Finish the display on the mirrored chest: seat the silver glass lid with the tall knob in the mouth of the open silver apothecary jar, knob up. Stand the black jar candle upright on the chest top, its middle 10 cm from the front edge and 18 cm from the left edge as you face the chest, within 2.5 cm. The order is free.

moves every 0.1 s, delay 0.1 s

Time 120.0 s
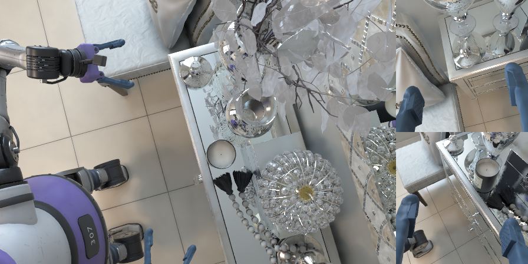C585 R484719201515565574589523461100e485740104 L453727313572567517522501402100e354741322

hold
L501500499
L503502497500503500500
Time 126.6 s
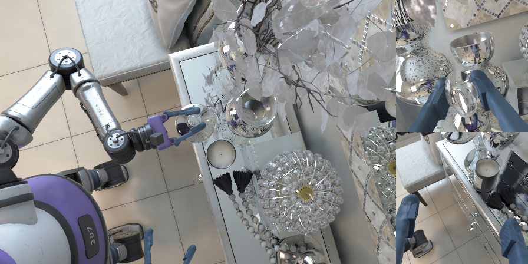C585 R484719201515566574589523461100e485740104 L504720272593507537537500407024e416750309

L514474465499496500500
L510480473500497499500
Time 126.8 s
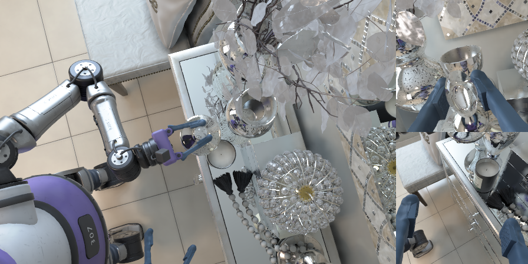C585 R484719201515566574589523461100e485740104 L507714264591507541541500409024e427749301

L506487483
L503493493500500500500
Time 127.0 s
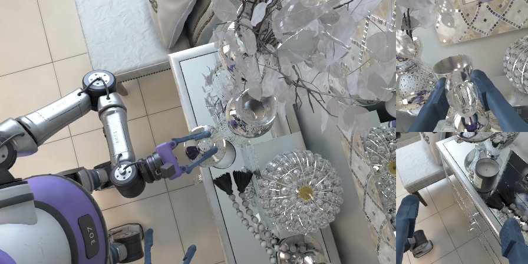C585 R484719201515565574589523461100e485740104 L510710259590507543543500410024e432748297

L501498498
L500500500
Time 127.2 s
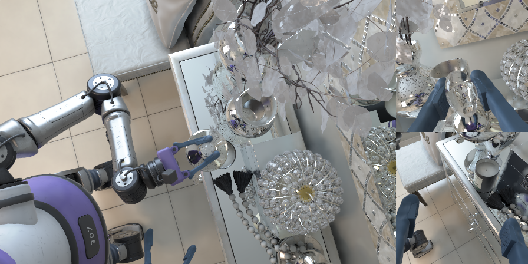C585 R484719201515565574589523461100e485740104 L510709258590507543543500410024e433748296

hold
hold
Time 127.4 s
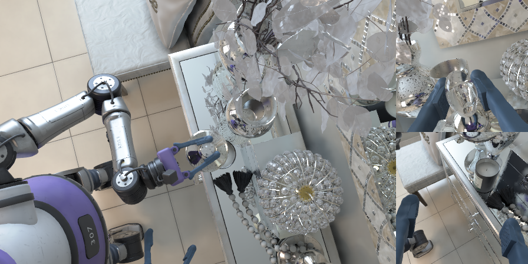C585 R484719201515565574589523461100e485740104 L510709258590507543543500410024e433748296

hold
L504491504500498500500
L509481508500495500500
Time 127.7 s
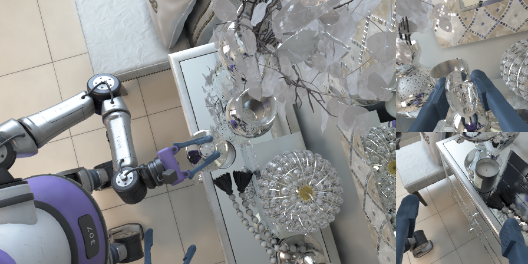C585 R484719201515565574589523461100e485740104 L510709258590507543543500410024e434747296

L516472514500493500500
L522468521500491500500
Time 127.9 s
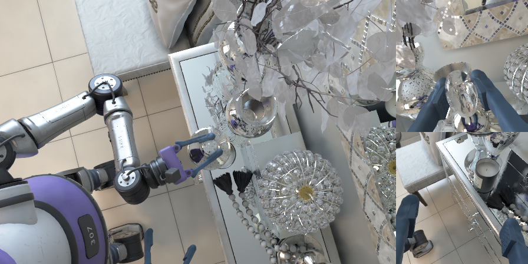C585 R484719201515565574589523461100e485740104 L513703260588507547547500412024e438743295

L528476527500491500500
L533487531500491500500
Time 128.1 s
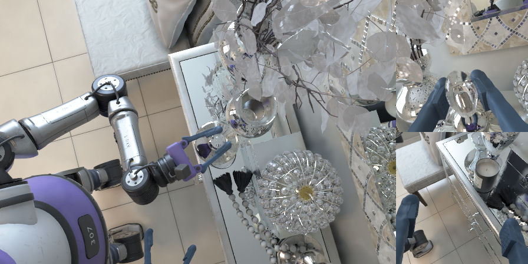C585 R484719201515565574589523461100e485740104 L519696266584507554554500416024e441738294

L535495533500491500500
L534498533500492500500
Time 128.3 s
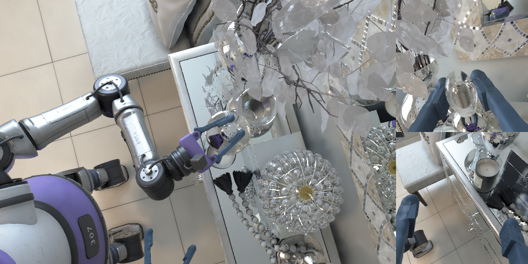C585 R484719201515565574589523461100e485740104 L526695273580507559560500420024e443735293

L529500528500494500500
L523501522500496500500
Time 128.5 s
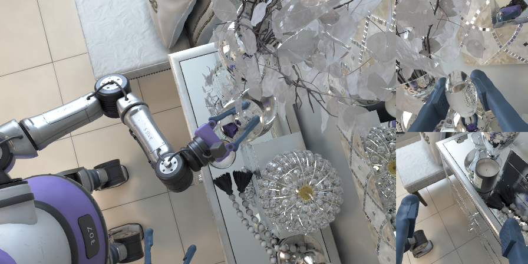C585 R484719201515565574589523461100e485740104 L534695280576507564564500424024e444733292

L517502516500498500500
L513502512500499500500
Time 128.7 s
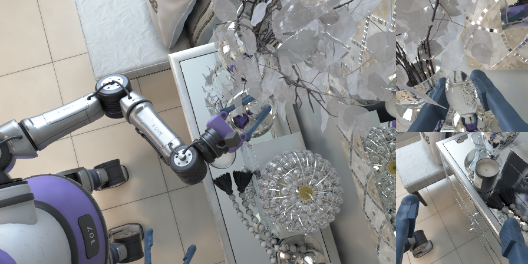C585 R484719201515565574589523461100e485740104 L539695284574507566566500425024e445732292

L507501507
hold
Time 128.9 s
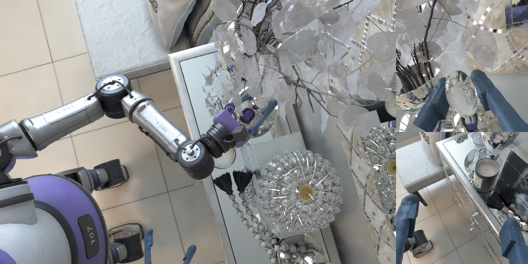C585 R484719201515565574589523461100e485740104 L541695287574507567567500426024e445731292

hold
hold
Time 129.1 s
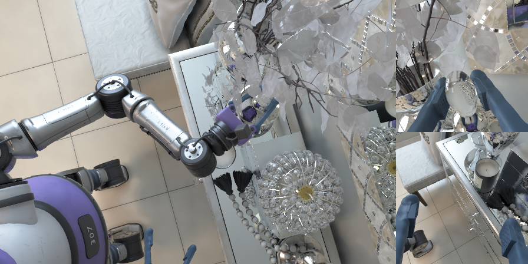C585 R484719201515565574589523461100e485740104 L541695287574507567567500426024e445731292

L500501499
L500502499
